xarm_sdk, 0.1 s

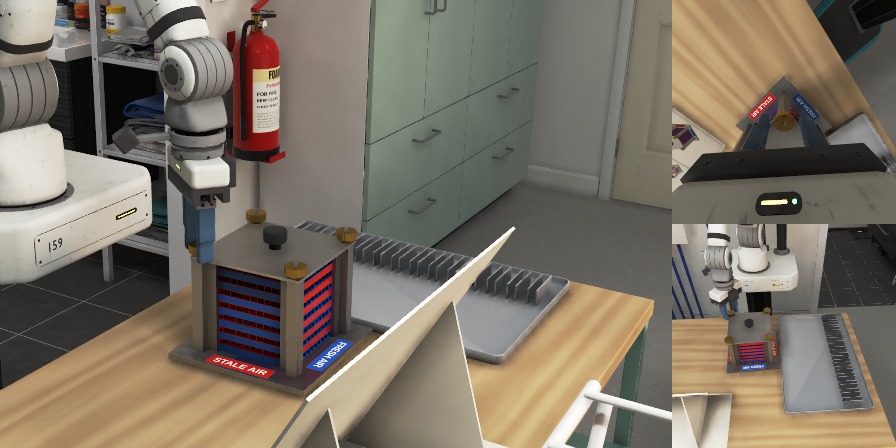R 452 -78 156, 0 0 -100, -80 60 0, 42. Base. Camera 1181 -1059 643, -45 82 -35, 87 49 3
arm.set_servo_cartesian([451.9, -77.6, 156.0, -179.9, 0.0, -127.0])
arm.set_gripper_position(326)
base.move(0.0, 0.0, 0.0)

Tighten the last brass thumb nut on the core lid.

arm.set_servo_cartesian([451.4, -77.5, 166.8, -179.9, 0.0, -127.0])
base.move(-0.1, 0.0, 0.0)
